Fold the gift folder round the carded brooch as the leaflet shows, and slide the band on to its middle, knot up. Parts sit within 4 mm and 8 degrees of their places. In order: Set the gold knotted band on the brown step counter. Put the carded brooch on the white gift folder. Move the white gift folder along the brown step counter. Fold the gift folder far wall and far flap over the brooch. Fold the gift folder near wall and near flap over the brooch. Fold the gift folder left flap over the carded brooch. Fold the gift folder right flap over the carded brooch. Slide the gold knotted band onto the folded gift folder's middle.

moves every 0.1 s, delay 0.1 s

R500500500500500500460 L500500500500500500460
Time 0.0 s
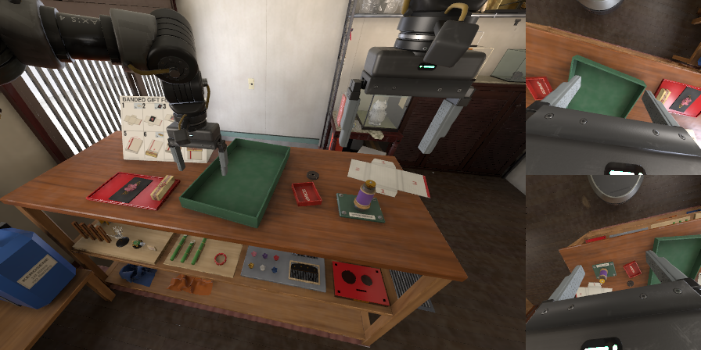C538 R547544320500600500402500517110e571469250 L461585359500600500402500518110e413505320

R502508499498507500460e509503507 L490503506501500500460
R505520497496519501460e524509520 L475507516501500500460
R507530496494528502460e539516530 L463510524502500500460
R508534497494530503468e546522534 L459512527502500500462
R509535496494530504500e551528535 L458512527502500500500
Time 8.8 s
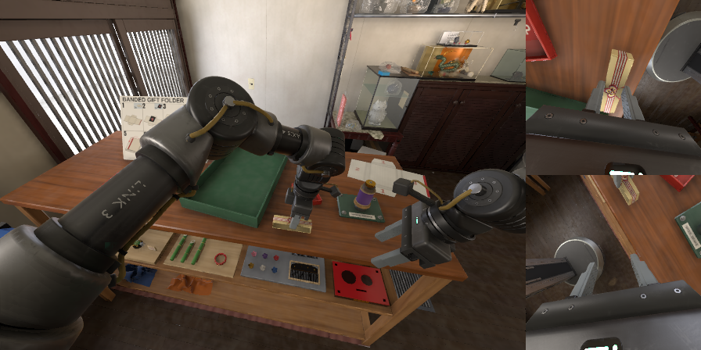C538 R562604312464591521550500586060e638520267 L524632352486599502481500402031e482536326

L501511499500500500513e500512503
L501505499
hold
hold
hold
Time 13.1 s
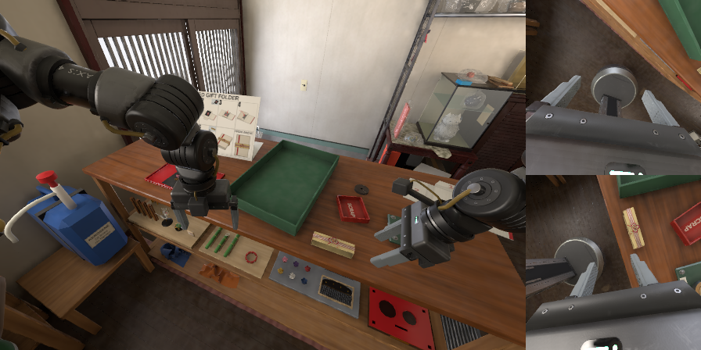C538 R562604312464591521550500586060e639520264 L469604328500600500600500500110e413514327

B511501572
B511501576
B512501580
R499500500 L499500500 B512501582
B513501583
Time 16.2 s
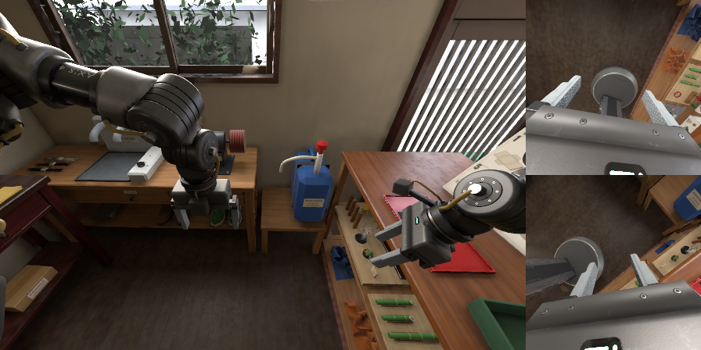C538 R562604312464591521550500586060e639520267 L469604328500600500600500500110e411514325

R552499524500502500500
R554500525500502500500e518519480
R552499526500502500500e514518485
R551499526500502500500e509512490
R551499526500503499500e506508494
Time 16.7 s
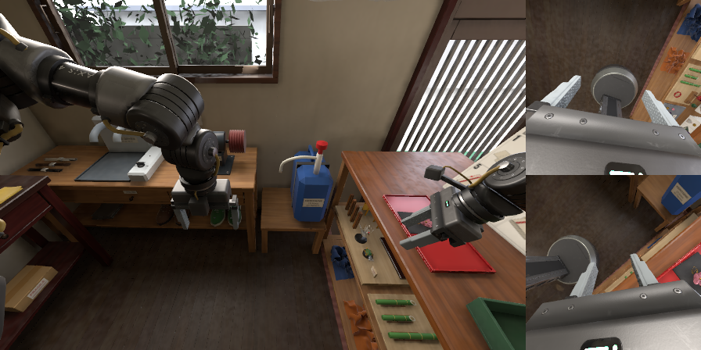C538 R585603323464591522553500585060e647528258 L469604328500600500600500500110e410514325

R552499525500503499500e504510499
R553499526
R553500526500502500500
R552500526500503500500
R551500526
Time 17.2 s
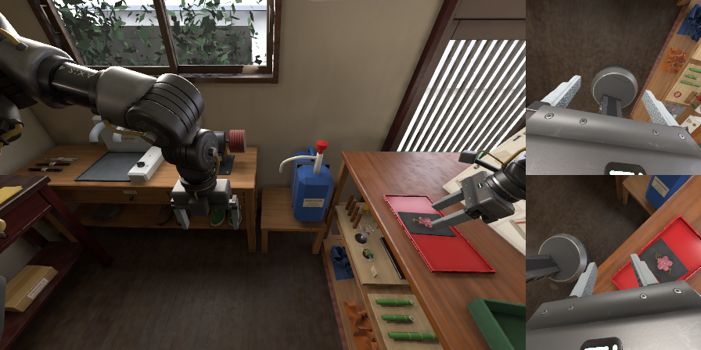C538 R612603335464591523556501583060e648532258 L469604328500600500600500500110e410514325

R550504528501502499500e491505523
R545512528501502499500e488509530
R532528528500503499500
R517540525
R503545519500502499500
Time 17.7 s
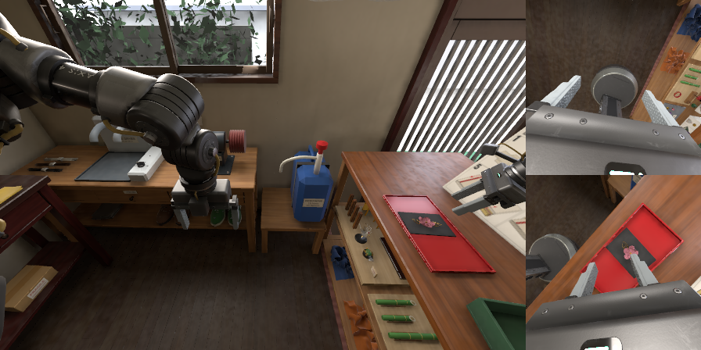C538 R635608348465590525559501581060e644535269 L469604328500600500600500500110e410514325

R494540513501502499500
R493525507
hold
R498500501500501500500
hold
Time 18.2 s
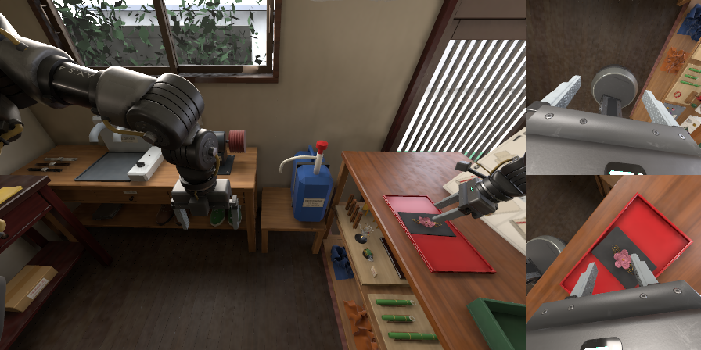C538 R635623354466591526561500579060e642544276 L469604328500600500600500500110e410514325

hold
R504514504500498500500
R508528508500495500500
R507534510500494500500
R502529510501494500500
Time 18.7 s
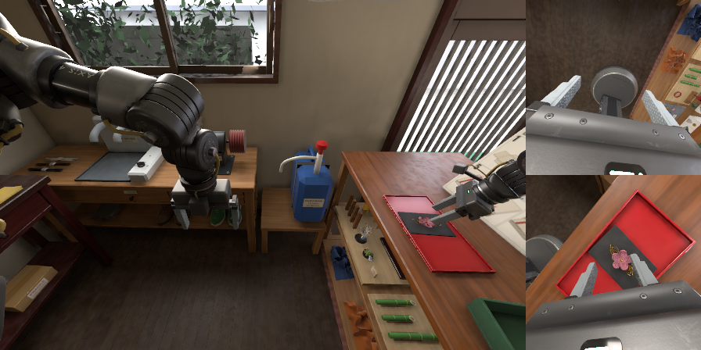C538 R636628356466591524559501581060e640547279 L469604329500600500600500500110e411514325

R498522506501495500500
R496514503500495500500
R498507501
hold
hold
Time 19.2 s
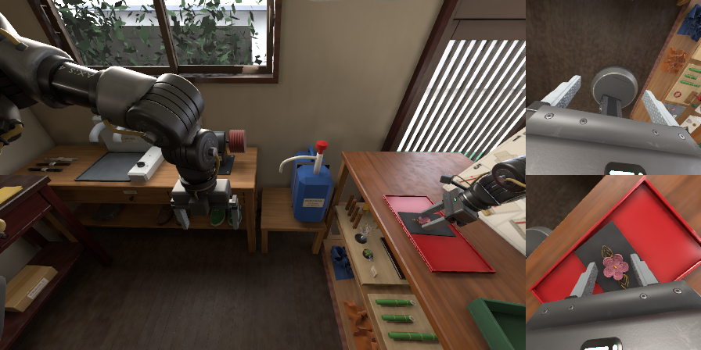C538 R636638359463591522552501586060e636554286 L469604328500600500600500500110e411514325

hold
R500499500
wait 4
R500499500500500500476
hold
hold
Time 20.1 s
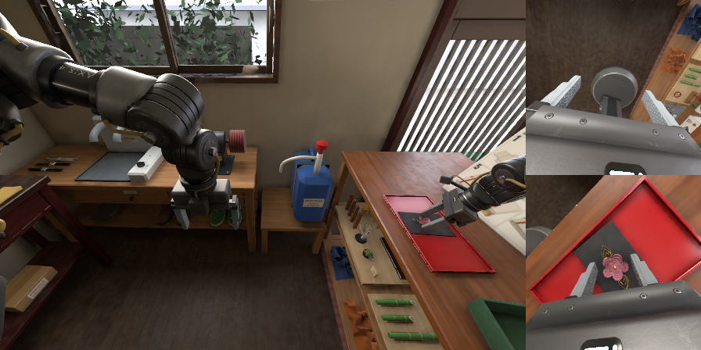C538 R636638359463591522552500586060e636554286 L469604328500600500600500500110e410514325

hold
hold
hold
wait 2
R499486500
R499471500
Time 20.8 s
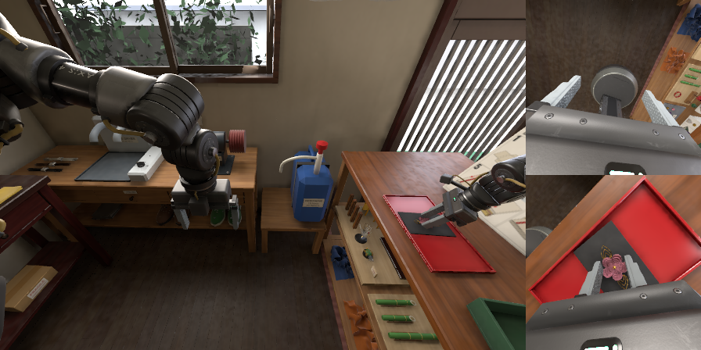C538 R636638359464591522552500586040e636554286 L469604328500600500600500500110e411514325

R496456498500504499500
R490452494500510500500
R478457486500517500500
R467470478500521500500
R459481473500523500500
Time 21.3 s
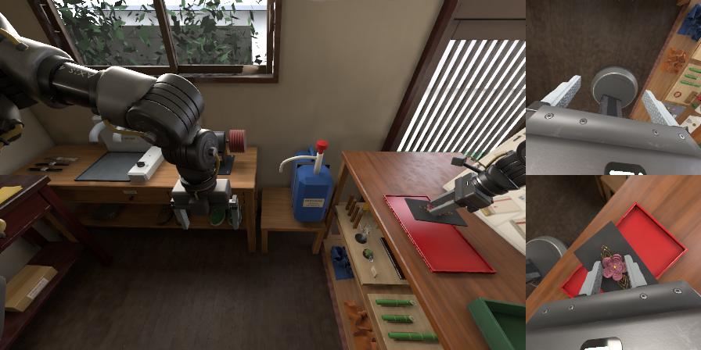C538 R632620356467591526563500578040e641542276 L469604328500600500600500500110e411514325

R454487471500524501500
R453491471500524501500
R451492471500525501500e504495489
R451492470500525501500e498489499
R452492470500524501500
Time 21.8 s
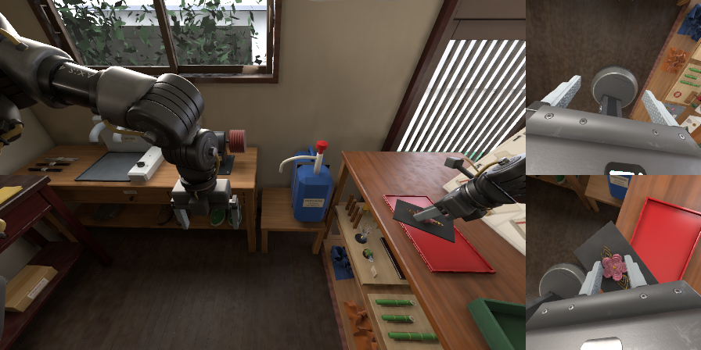C538 R610613343481591538589499546040e649541262 L469604328500600500600500500110e410514325

R453493470499524500500
R452493471499524500500
R451493471499525500500e461464543
R454493472499524501500e447451543
R463494476499520500500e445452537
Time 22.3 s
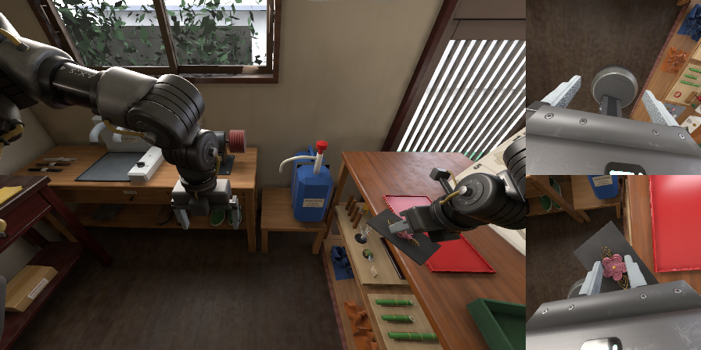C538 R586609328498590543600500505040e639530273 L469604328500600500600500500110e410514325

R472495482499515500500e450461526
R477497485499512500500e452465519
R477498486499511500500e433442508
R478498486499511500500e403420492
R481495488499513500500e386421479
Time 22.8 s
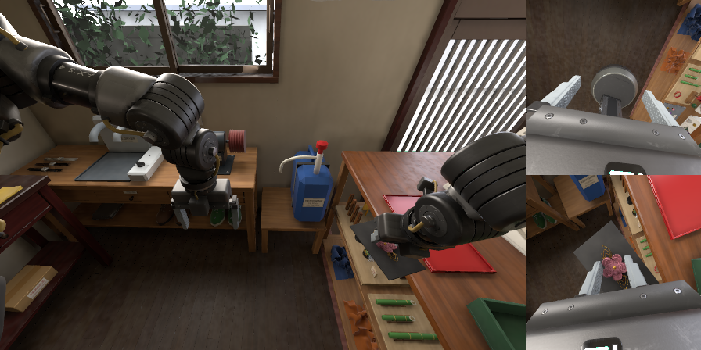C538 R570607319509590542598500479040e611507286 L469603328500600500600500500110e410514325

R484494489499514500500e397447477
R486495489499513500500e423472483
R492499493499509500500e457489491
hold
R500501500
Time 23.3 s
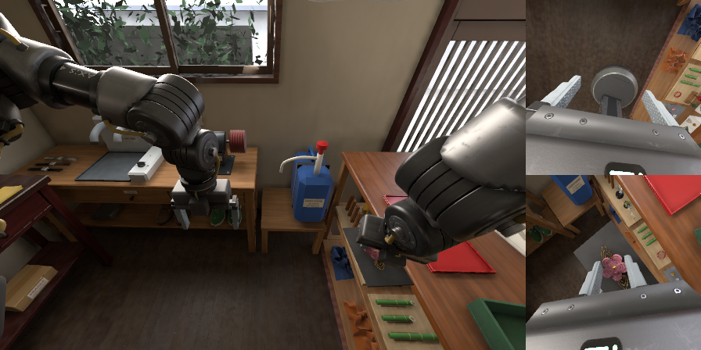C538 R563605314519591538591499458040e568483279 L469604328500600500600500500110e411514325

hold
hold
hold
hold
B496500502
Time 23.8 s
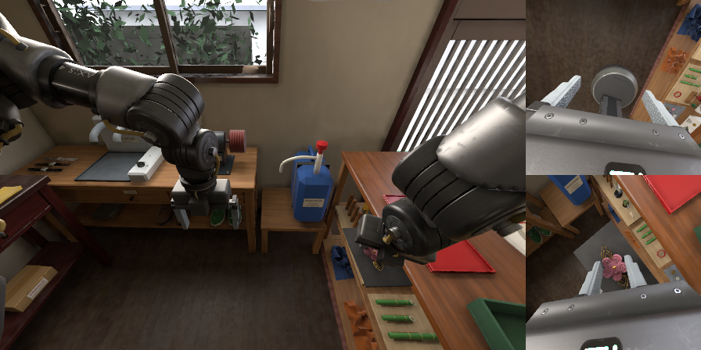C538 R563605314519591538591499458040e567483279 L469604328500600500600500500110e411514325

B487500505
B477500509
B468500513
B459499517
B452499520
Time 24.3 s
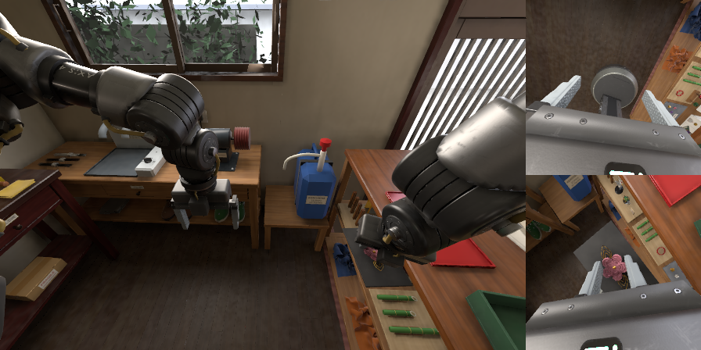C538 R563605313518591537591499458040e567483278 L469604328500600500600500500110e410514324

B444499522
B440499523
B435498526
B432498527
B430498526
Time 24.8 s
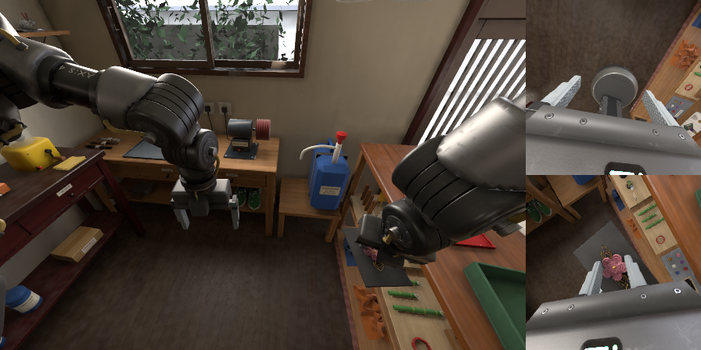C538 R563605314519591538591499458040e567483279 L469604328500600500600500500110e410514325

R499499499 B432498525
B432498526
L500500500 B436499524
B441499522
B446499522
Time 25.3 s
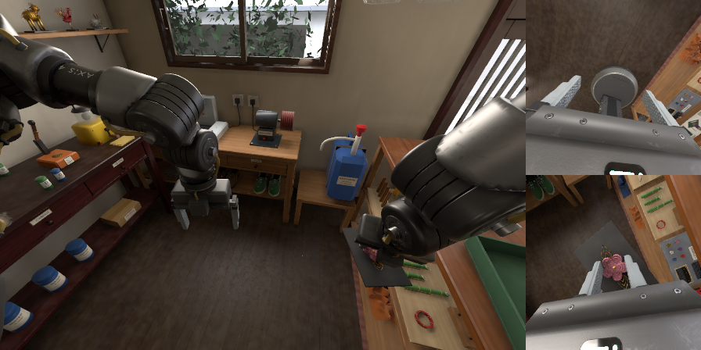C538 R562605314519591538591499458040e567483279 L469604329500600500600500500110e411514325

B454499519
R501501501 L501501502 B461499515
B470499511
B479500507
B490500503
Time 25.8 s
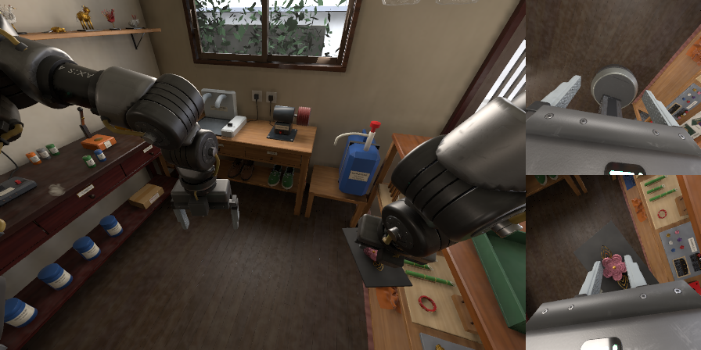C538 R563605314519591538591499458040e567483279 L469604329500600500600500500110e411514326

B497500500
B501500496
B501500490
B500500484
B500500479
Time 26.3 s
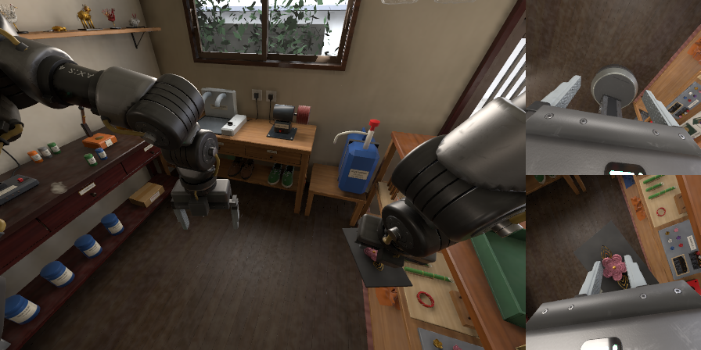C538 R562605313519591538591499458040e567483278 L469604328500600500600500500110e411514325

R493499499500498502500e494498497 L501499499 B500500474
R491499500e492497497 B500500469
R492499500500498501500e494498498 L501500501 B500500464
R495499499e498500499 B500500459
R496500499500499501500e497500498 B500500454
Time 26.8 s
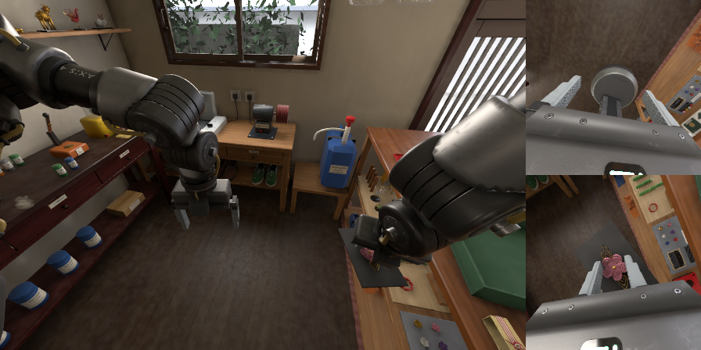C538 R560605313517591538592500460040e565482278 L469604328500600500600500500110e411514325

R497500500500499501500 B500500449
R497500500500499501500 B500500446
R496499500 B500500441
R496499499 B500500438
R497500499500499500500e495499498 B500500434
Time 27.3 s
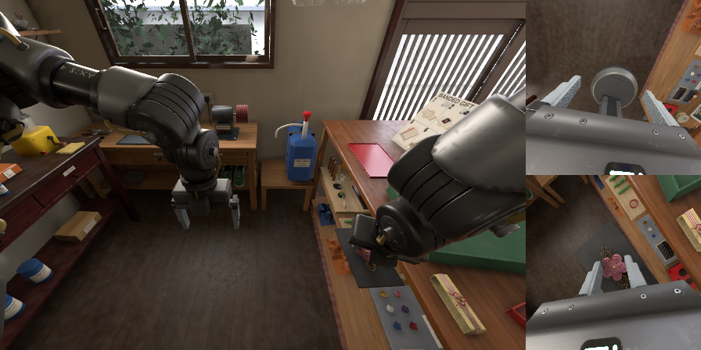C538 R558605313515591538592501461040e564482277 L469604329500600500600500500110e411514325

R498500499500499501500e496499499 B500500431
R498500500e497499499 L501500500 B500500427
R497499500 B500500425
R497500499500499500500 B500500422
R498499499 B500500420
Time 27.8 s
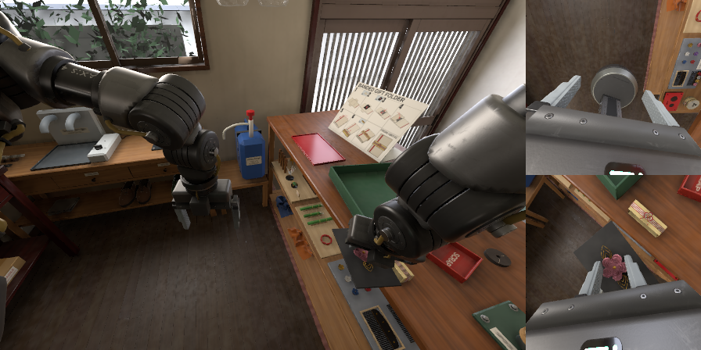C538 R556605313514591538593502462040e562481277 L469604329500600500600500500110e411514325

R498499499 B500500417
B500500416
R498500500500499501500 B500500414
B500500413
B500500415
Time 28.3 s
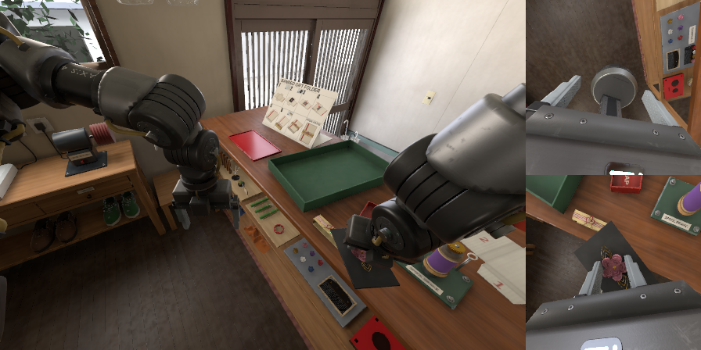C538 R555605313513591538593502463040e562481276 L469604329500600500600500500110e411514325

B500500414
R499499499 B500500411
B500500414
B500500413
B500500414
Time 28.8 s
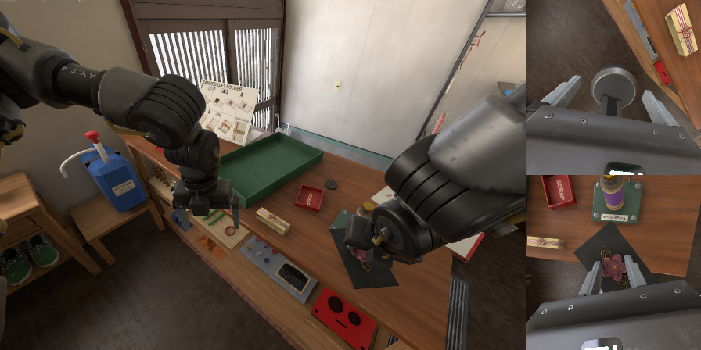C538 R555605313512591539593503464040e562481276 L469604329500600500600500500110e411514325

B500500415
B500500418
R501500500 B500500421
R501500500 B500500421
R502500500500501499500 B500499425
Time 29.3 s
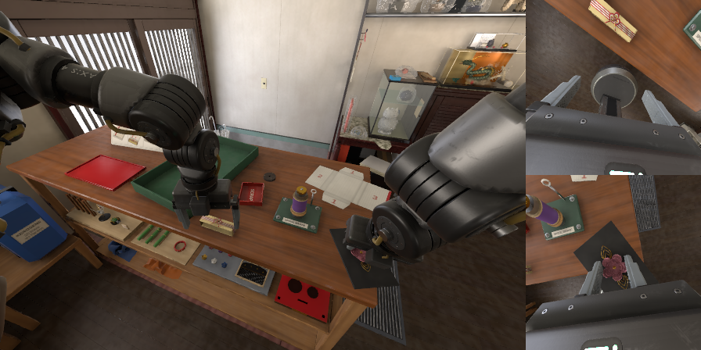C538 R555605313512591539593503464040e562481277 L469604329500600500600500500110e411514325

R502500499 B500499427
R502499500 B500499431
R502499500 B500499434
R503500500 B500499437
R503500500500501500500 B499499441
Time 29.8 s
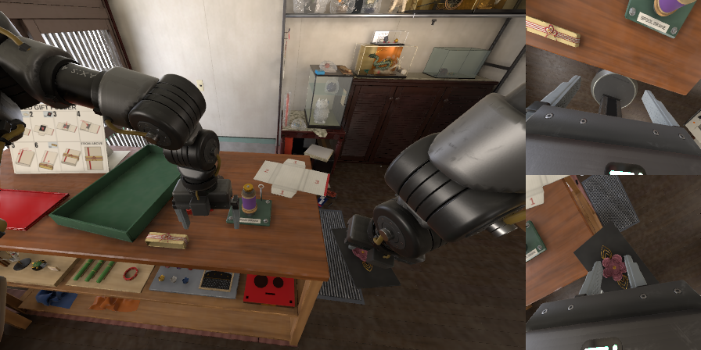C538 R556605313513591538593502463040e563481277 L469604329500600500600500500110e411514325

R503500500 B499499446
R502499500501501499500 B500499449
R503500500 L499500499 B500499454
R504500500500501499500e503501502 L499500500 B500499460
R504500500e506502502 B500499464
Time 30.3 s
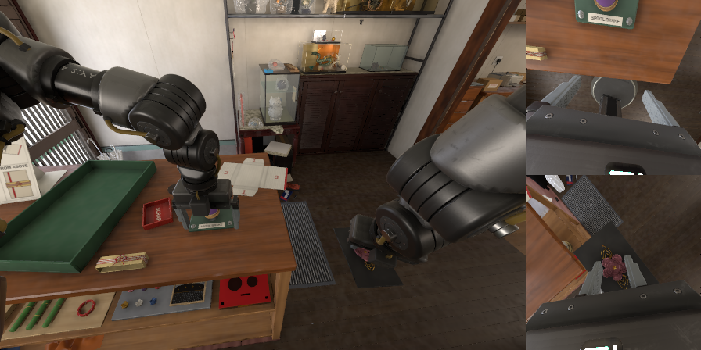C538 R558605314514591539592502462040e563481277 L469604329500600500600500500110e411514325

R503500499500501499500e504501501 B500499468
R504501500500501499500e502502501 B500499473
R504500500500501499500e502501501 B500499479
R504500500e503501502 B499499484
R511500500500503498500e509502504 L499500500 B499499489
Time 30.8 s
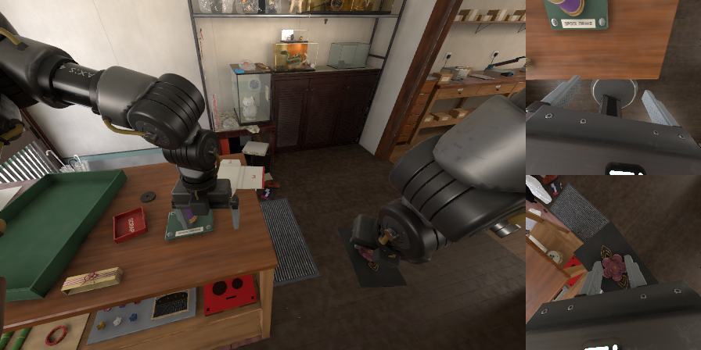C538 R560605314516591538592500460040e565482278 L469603329500600500600500500110e411514325

Re508502503 L499500499
R505500500
hold
hold
hold
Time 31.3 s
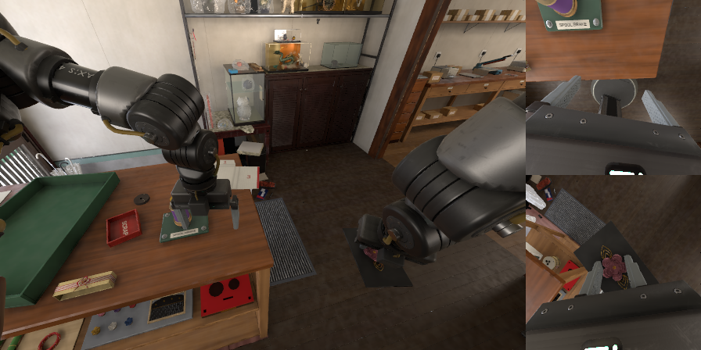C538 R562605314519591538591499458040e567483279 L469604328500600500600500500110e410514325

hold
L500500504 B500500500
L495501522
L490502543
L487502556
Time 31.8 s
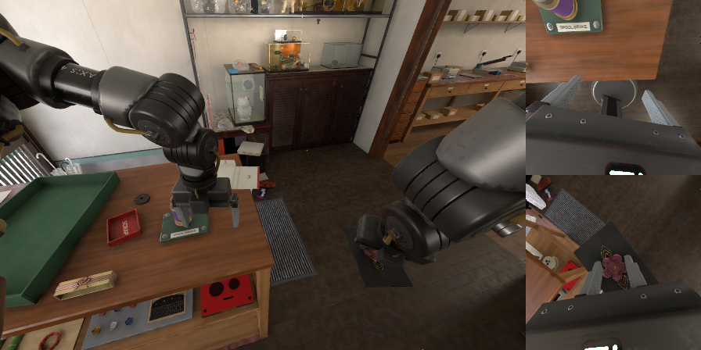C538 R562605314519591538591499458040e567483279 L468604332500600500600500499110e410514326

L487502560e503507505
L486502561e509505506
L487502561e514506507
L487502561e520507509
L487504562
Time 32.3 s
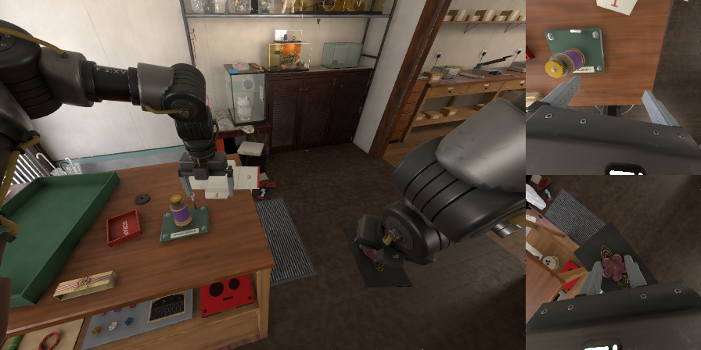C538 R563605314519591538591499458040e567483279 L462605361500600499600500500110e412518328

L487508560501501500500
L488516557
L490530547
L493543535
L496550520
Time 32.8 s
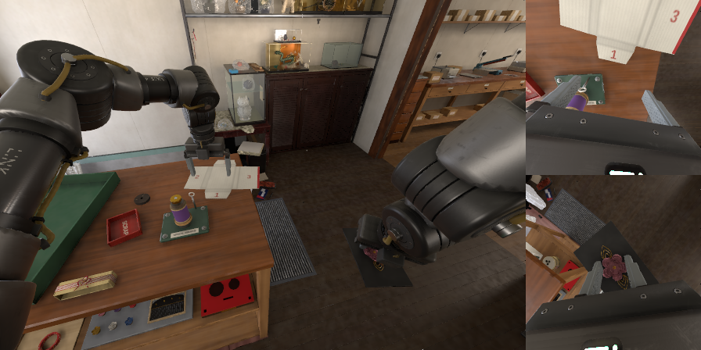C538 R563605314519591538591499458040e567483279 L456611389501600499600499499110e427527335

L498545508e503536510
L499529501e497522505
Le498509502
L500501500
hold
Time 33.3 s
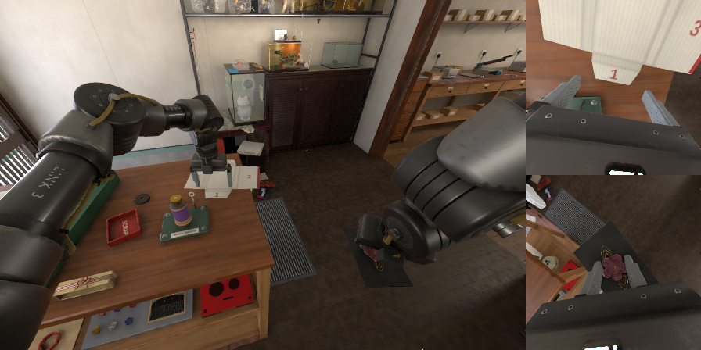C538 R563605313519591538591499458040e567482278 L455628394500600500600500499110e430541339

hold
L501514502
L501527503
L501532503
L500526502e504523503
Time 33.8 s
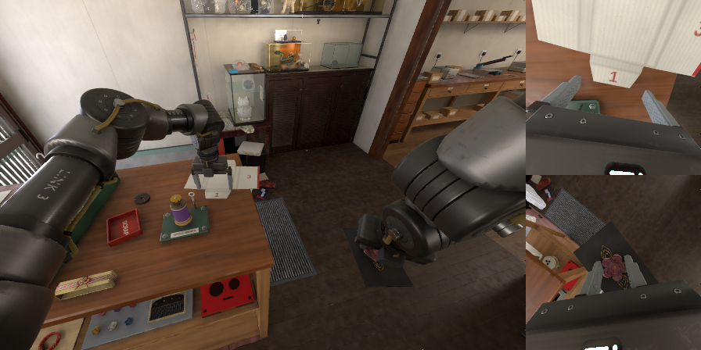C538 R563605314519591538591499458040e567483279 L455633395500600500600500499110e431544340

L500519501e501518502
L500514501e503513501
L499507509e514510500
L500504517e526514500
L500504519500500500500
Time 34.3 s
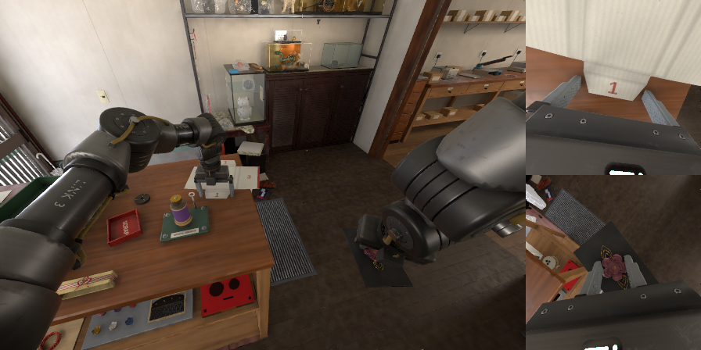C538 R563605314519591538591499458040e567483279 L455642396500600500600500499110e434553341

L501504514
L500502501
hold
hold
hold
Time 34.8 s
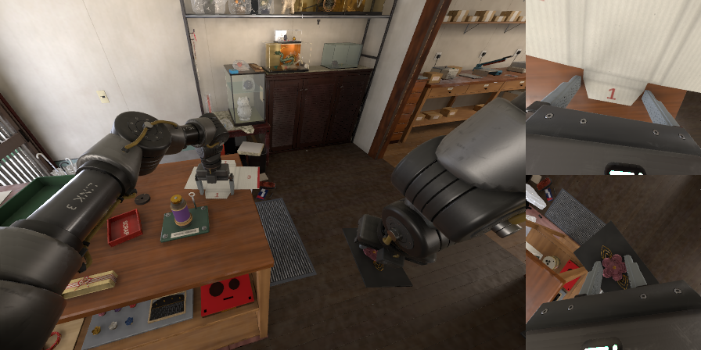C538 R563605314519591538591499458040e567483279 L455642399500600500600500499110e438554341

hold
L499502507
L500501512
L501502510
L501502505
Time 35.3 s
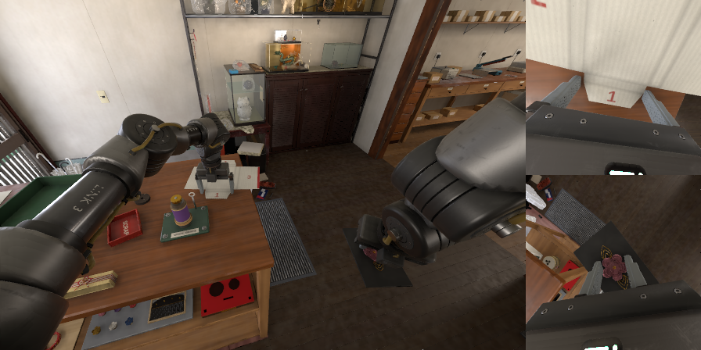C538 R563605314519591538591499458040e567483279 L455642401500600500600500499110e442556341

L500503502
L499504502
hold
hold
L500504501500499500497
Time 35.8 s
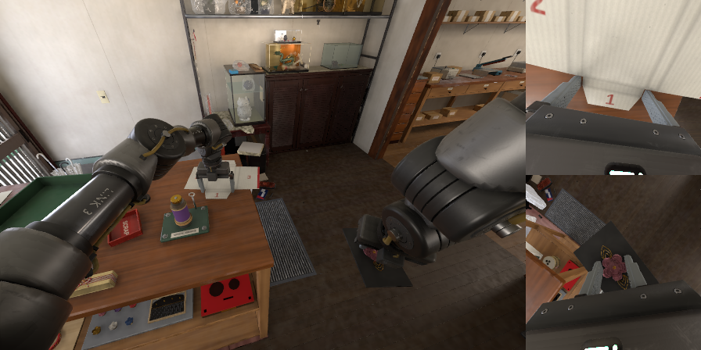C538 R563605314519591538591499458040e567483280 L455642402500600500600500499110e444557341

hold
L500504501500500500497
hold
L500504501500500500497
hold
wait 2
